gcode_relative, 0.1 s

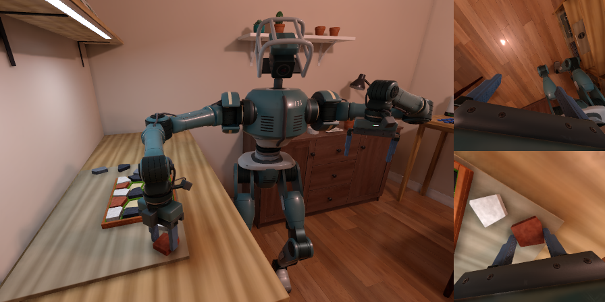R 534 -427 34, 1 -1 -100, 55 84 0, 55. L 357 223 186, -1 0 -100, -50 -87 0, 110. Base. Camera 1005 -291 462, -93 6 -36, 7 100 -1

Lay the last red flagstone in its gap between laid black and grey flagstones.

T1 G91 G1 X0.0 Y0.1 Z4.1 A0.0 B0.0 C0.0 S48.5
